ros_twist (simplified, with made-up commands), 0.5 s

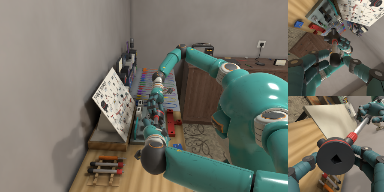R 446 7 255, 1 92 -39, 49 34 80, 56, tips 0 -39 145, 12 35 146, -12 35 146. L 448 195 325, 1 -94 -33, 70 -23 68, 26, tips 0 22 145, 12 -21 146, -12 -21 146. Base. Camera 453 751 747, 6 -88 -47, -100 -8 1

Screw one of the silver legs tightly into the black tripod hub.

right_twist: {linear: {x: 0.000, y: 0.000, z: 0.000}, angular: {x: 0.00, y: 0.00, z: 0.00}}
right_gripper: {position: 0.041}
right_thumb: {thumb_x: 0.000, thumb_y: 0.000, thumb_z: 0.000}
right_index: {index_x: 0.000, index_y: 0.000, index_z: 0.000}
right_middle: {middle_x: 0.000, middle_y: 0.000, middle_z: 0.000}
left_twist: {linear: {x: 0.001, y: 0.002, z: -0.005}, angular: {x: 0.00, y: 1.86, z: 0.65}}
left_gripper: {position: 0.026}
left_thumb: {thumb_x: 0.000, thumb_y: 0.000, thumb_z: 0.000}
left_index: {index_x: 0.000, index_y: 0.000, index_z: 0.000}
left_middle: {middle_x: 0.000, middle_y: 0.000, middle_z: 0.000}
cmd_vel: {linear: {x: 0.000, y: 0.000}, angular: {z: 0.000}}
